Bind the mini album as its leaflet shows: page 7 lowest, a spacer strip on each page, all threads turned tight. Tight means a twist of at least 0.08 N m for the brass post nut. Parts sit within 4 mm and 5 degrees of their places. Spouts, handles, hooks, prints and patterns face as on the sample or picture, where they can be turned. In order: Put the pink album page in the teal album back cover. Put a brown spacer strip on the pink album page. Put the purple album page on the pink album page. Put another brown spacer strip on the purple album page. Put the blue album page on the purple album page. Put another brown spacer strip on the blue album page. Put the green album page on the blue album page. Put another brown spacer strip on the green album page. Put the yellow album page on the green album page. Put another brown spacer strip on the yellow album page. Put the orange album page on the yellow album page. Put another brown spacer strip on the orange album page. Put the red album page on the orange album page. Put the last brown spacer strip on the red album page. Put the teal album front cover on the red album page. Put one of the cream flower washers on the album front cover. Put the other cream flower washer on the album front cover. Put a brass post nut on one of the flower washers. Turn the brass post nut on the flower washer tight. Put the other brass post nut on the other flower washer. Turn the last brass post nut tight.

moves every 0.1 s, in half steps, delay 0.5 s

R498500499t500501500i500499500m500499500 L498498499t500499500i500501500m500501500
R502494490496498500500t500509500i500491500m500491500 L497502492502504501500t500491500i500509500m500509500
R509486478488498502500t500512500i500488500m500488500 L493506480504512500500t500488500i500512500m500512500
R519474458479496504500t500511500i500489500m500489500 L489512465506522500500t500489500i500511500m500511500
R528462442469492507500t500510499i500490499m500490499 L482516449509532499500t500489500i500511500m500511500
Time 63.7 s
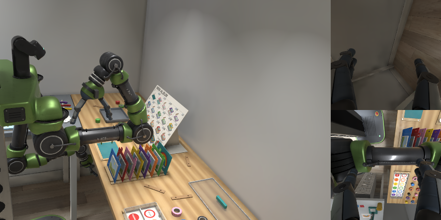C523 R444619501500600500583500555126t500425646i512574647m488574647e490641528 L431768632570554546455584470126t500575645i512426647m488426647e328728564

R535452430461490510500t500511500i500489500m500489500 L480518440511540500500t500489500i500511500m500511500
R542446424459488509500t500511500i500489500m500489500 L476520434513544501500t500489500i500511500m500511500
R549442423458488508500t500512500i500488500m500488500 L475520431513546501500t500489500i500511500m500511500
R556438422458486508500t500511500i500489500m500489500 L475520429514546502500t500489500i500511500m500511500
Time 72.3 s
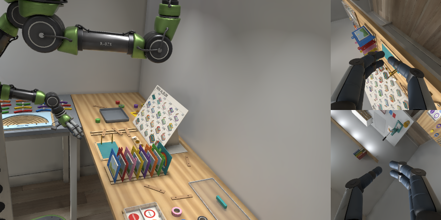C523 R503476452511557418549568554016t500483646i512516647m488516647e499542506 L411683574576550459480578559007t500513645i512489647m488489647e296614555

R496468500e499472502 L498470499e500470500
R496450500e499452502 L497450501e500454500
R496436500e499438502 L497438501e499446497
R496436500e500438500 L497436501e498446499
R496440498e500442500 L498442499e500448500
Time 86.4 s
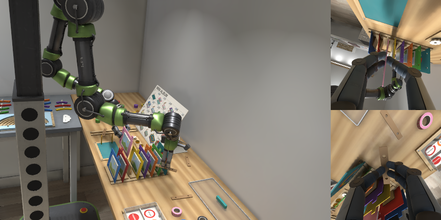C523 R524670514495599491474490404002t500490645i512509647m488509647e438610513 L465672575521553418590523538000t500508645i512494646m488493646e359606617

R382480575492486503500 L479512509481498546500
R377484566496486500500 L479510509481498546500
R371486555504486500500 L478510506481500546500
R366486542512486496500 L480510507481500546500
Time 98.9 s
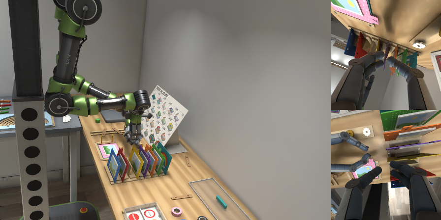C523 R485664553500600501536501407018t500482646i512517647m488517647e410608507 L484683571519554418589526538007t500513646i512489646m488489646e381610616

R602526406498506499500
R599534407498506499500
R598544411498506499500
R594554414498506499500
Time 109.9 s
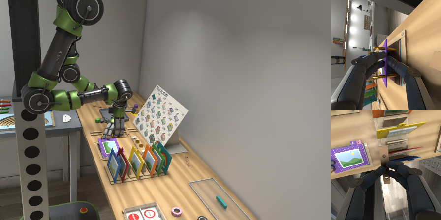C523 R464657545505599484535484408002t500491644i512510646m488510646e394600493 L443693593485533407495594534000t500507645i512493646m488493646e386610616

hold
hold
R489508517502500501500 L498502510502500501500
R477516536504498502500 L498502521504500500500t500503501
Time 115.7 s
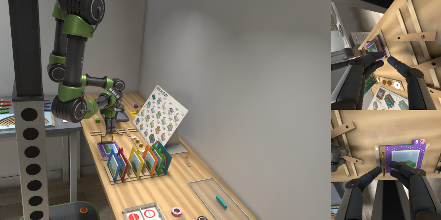C523 R447677591505600500548498413016t500483646i512516646m488516647e424608495 L445682618492569428516572567006t500512645i512488647m488489647e372609609

R543484481493456480500 L503494434499510471500
R542484483495454481500 L505492420497514464500
R541482485494454482500 L507492414497514460500
R541482485494454482500 L507492414496516457500
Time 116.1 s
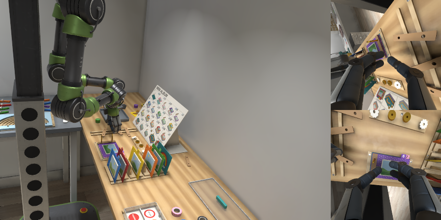C523 R455674587518598499567487427016t500483646i512516646m488516647e423608496 L445682617493569428517572567006t500512645i512488647m488489647e372609609

R540482486494454484500 L508494412496516457500
R540484486495454485500 L508496408496516457500
R540484486495454487500 L510496402496516457500
R540486486496452488500 L511500396496516457500
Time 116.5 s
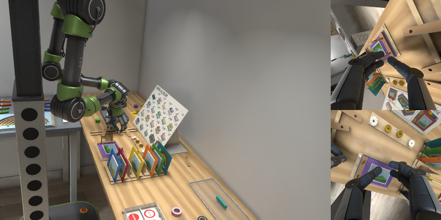C523 R463672584529596503582477448016t500483646i512516646m488516647e422608497 L446681606499569428533568565006t500512645i512488647m488489647e364607607

R540486486496452488500 L511502390497516455500
R540488486496452490500 L509506389497516455500
R540488486496452490500 L509506395497516455500
R540490486497452492500 L507506405496518457500
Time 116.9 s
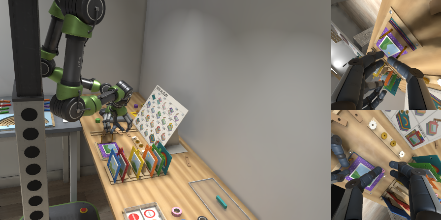C523 R471668582537592510591467476016t500483646i512516646m488516647e421608499 L448680589510567426557557559006t500512645i512488647m488489647e352604612

R541492485499452493500 L507506414493518458500
R542492483499454493500 L509510421494518463500
R541494485499454491500 L509516426494516472500
R541494485499454491500 L511522431497512481500
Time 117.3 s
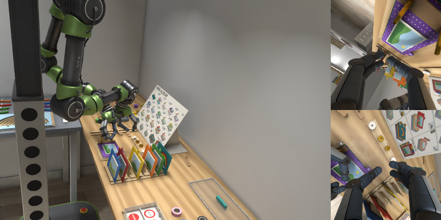C523 R477666580539590518592461500016t500483646i512516646m488516647e420609500 L450681573518563425573543553006t500512645i512488647m488489647e350603621

R542494483499454491500 L512522440498506490500
R543494481499452493500 L510520454
R544496482499452493500 L507512473
R544496482499452491500
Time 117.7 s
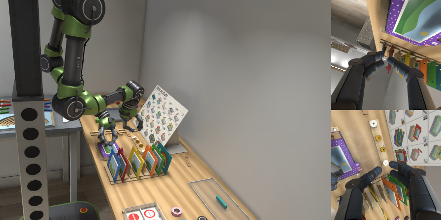C523 R484665578536589528587457525016t500483646i512516646m488516647e420609503 L452682559524556421586525544006t500512645i512488647m488489647e356604630

R543496481499452491500
R540494482499452491500
R540494482498452490500
R538494481498452490500
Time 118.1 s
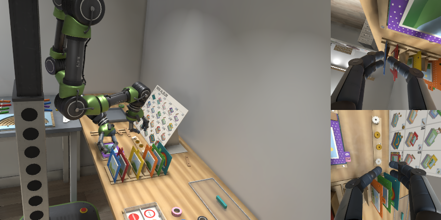C523 R491664575531587538574453548016t500483646i512516646m488516647e421609506 L454686549524554419589521540006t500512645i512488647m488489647e364607630

R539494484498452488500
R537494485496452488500
R536494487496452490500
R533494488494452489500
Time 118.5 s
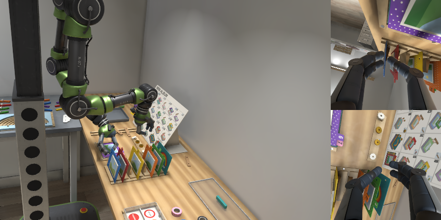C523 R499663572523586546555450566016t500483646i512516646m488516647e424610510 L454686549524554419589521540006t500512645i512488647m488489647e366607629

R532496490494452489500
R532498492494452489500
R533498494494454489500
R532500496492454488500
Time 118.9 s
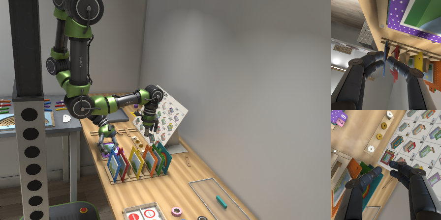C523 R505663570515585550531448580016t500483646i512516646m488516647e427610513 L455686549524554419589521540006t500512645i512488647m488489647e366607629

R532500496492454488500
R532504496492452488500
R533504499492452488500
R535508499489454489500
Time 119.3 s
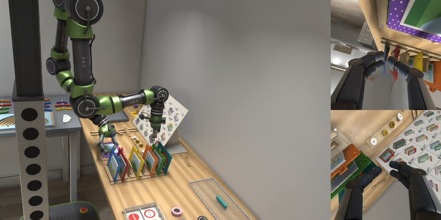C523 R511662568506586550504450586016t500483646i512516646m488516647e432610515 L455686549524554419589521540006t500512645i512488647m488489647e366607629

R536510502489454489500
R538512503489454489500
R540514503489454489500
R540516502488454486500
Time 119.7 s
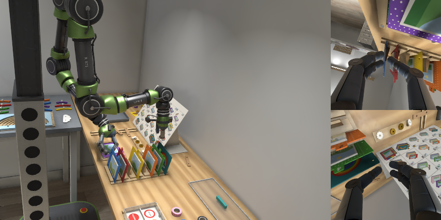C523 R517663568498588547477454586016t500483646i512516646m488516647e436610517 L455686549524554419589521540006t500512645i512488647m488489647e366607629

R542518502488454486500
R543522505488454486500
R545524506488454488500
R548526505488454488500
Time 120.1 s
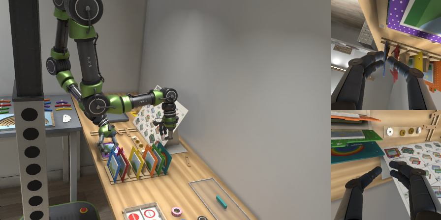C523 R523665568492591540451461578016t500483646i512516646m488516647e442609520 L455686549524554419589521540006t500512645i512488647m488489647e366607629

R550526505488454488500
R550528505488454486500
R550530505488454486500
R552532504488454486500
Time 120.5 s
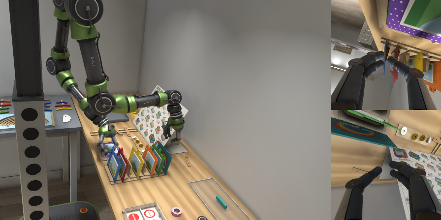C523 R532669568488595529426472562016t500483646i512516646m488516647e449608524 L455686549524554419589521540006t500512645i512488647m488489647e366607629

R552532504486454486500
R554532505486456486500
R554532505487456484500
R552532504487456484500
